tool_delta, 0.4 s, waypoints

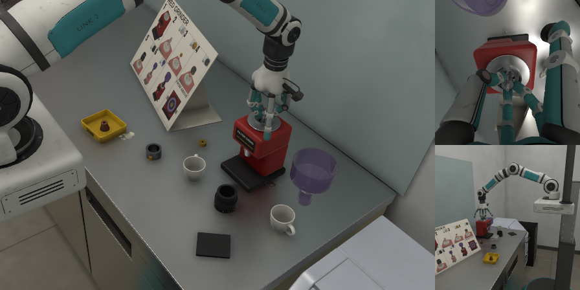R 202 758 1010, 0 100 0, -94 0 35, 15, tips 0 -16 147, 100 -32 140, 10 12 146, -9 13 147, -90 -29 145. Base. Camera 975, 6 66 75, 100 -9 0

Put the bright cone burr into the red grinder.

R500500500500500500504t500498500i500500500m501502500r498502500l500500500 B500500500
